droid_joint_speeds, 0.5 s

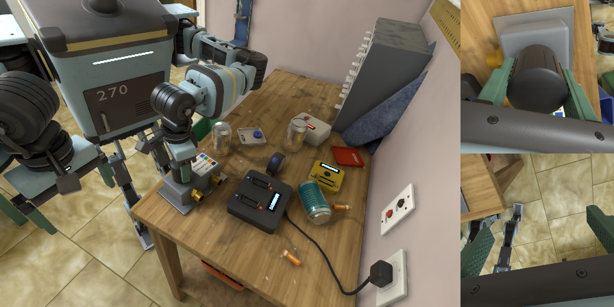R joints 100 44 -58 104 88 -115 39, 476 -249 1086, 0 0 -100, 32 -95 0, 110. L joints 108 9 -85 91 88 -95 -19, 452 -22 1002, 0 0 -100, -98 19 0, 53. Torso joints 457. Base. Camera 828 -215 1464, -52 51 -69, 65 75 7

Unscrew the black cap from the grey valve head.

[0.00, 0.00, 0.00, 0.00, 0.00, 0.00, 0.00, 0.00, -0.01, 0.00, 0.04, 0.00, -0.02, -0.03, 0.88, 0.60, 0.000, 0.000, 0.000, 0.000]
